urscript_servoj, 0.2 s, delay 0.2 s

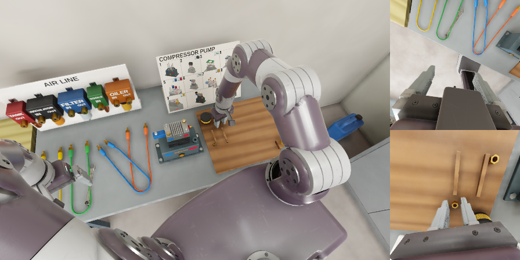R joints 13 65 30 71 -2 14 -12, 444 -282 25, -1 0 -100, 0 100 0, 30. L joints 24 6 30 110 0 34 -24, 352 316 321, 0 0 -100, 0 -100 0, 94. Torso joints 863. Base. Camera 63 97 906, 41 -25 -88, -52 -85 0
servoj([0.2343, 1.1353, 0.5295, 1.2403, -0.0281, 0.2462, -0.2080]) # right
rq_move(175) # right
servoj([0.4130, 0.1061, 0.5235, 1.9271, 0.0015, 0.5850, -0.4144]) # left
rq_move(0) # left
set_torso([0.863])
set_base([0.000, 0.000, 0.0000])

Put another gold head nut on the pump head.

servoj([0.2335, 1.1407, 0.5271, 1.2339, -0.0287, 0.2481, -0.2067]) # right
rq_move(255) # right
servoj([0.4126, 0.1069, 0.5235, 1.9266, 0.0010, 0.5853, -0.4136]) # left
